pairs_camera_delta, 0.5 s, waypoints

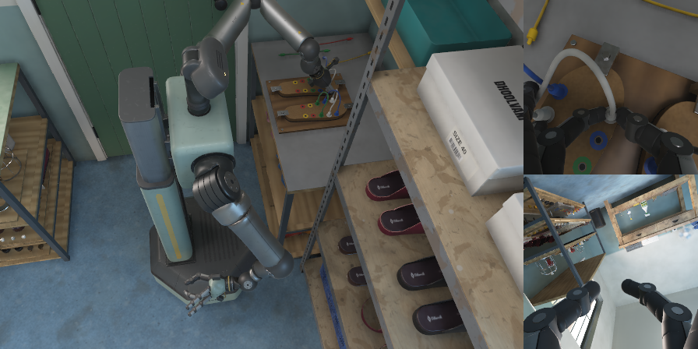R -286 439 1614, -100 9 -2, 7 64 -76, 22, tips 0 -21 145, 23 103 129, 0 19 147, -23 103 129. L 279 -368 1740, 42 17 89, 50 77 -39, 5, tips 0 13 143, 23 -81 144, 0 -10 144, -23 -78 145. Base. Camera 2089, 4 -54 -84

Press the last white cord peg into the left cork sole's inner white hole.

R: position x=+0 y=+0 z=+0 thumb thumb_x=+0 thumb_y=+0 thumb_z=+0 index index_x=+0 index_y=+0 index_z=+0 middle middle_x=+0 middle_y=+0 middle_z=+0 ring ring_x=+0 ring_y=+0 ring_z=+0 | L: position x=+0 y=-1 z=+1 rotation rx=-0.3 ry=-0.2 rz=+0.1 grip=-5 thumb thumb_x=+0 thumb_y=-30 thumb_z=-18 index index_x=+0 index_y=+0 index_z=+0 middle middle_x=+0 middle_y=+42 middle_z=-31 ring ring_x=+0 ring_y=+1 ring_z=+0 | base forward=+0 left=+0 turn_left=+0.0
